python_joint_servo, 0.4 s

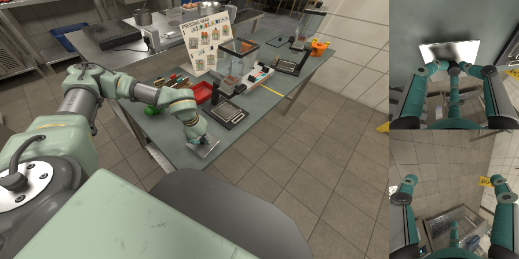R joints 126 65 -69 117 -150 157 -147, 403 -371 453, 54 -13 -83, 51 -74 44, 142, tips 0 -82 147, 71 41 147, -71 41 147. L joints 78 51 -95 130 -139 82 73, 418 160 43, 21 -23 -95, 95 26 15, 22, tips 0 18 146, 17 -10 146, -16 -9 146. Torso joints 313. Base. Head 27 52. Camera 92 33 561, 55 28 -79, 45 -89 0
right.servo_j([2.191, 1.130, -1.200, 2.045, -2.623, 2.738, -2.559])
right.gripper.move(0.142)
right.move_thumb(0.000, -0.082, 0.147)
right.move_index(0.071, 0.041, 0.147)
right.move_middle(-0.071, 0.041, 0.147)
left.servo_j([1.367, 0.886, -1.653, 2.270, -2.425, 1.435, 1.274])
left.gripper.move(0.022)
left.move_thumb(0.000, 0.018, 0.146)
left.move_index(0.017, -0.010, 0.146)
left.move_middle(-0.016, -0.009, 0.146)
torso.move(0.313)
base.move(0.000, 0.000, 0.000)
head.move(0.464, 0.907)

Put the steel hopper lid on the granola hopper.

right.servo_j([2.185, 1.132, -1.196, 2.050, -2.622, 2.736, -2.555])
left.servo_j([1.454, 0.896, -1.628, 2.300, -2.342, 1.482, 1.258])
left.gripper.move(0.006)
left.move_thumb(0.000, 0.001, 0.136)
left.move_index(-0.007, 0.004, 0.131)
left.move_middle(0.008, 0.004, 0.131)
torso.move(0.315)
head.move(0.462, 0.907)
